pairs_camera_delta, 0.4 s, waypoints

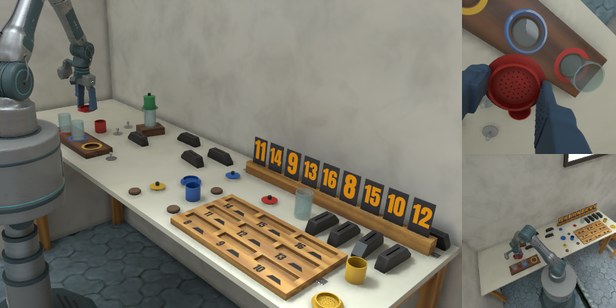R -657 -216 2055, -14 89 43, -86 -33 39, 58. Base. Camera 740, 3 -93 -37

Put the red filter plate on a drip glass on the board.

position x=-90 y=-20 z=+24 rotation rx=+0.2 ry=-0.2 rz=+0.4 grip=-2 | base forward=+0 left=+0 turn_left=+0.0
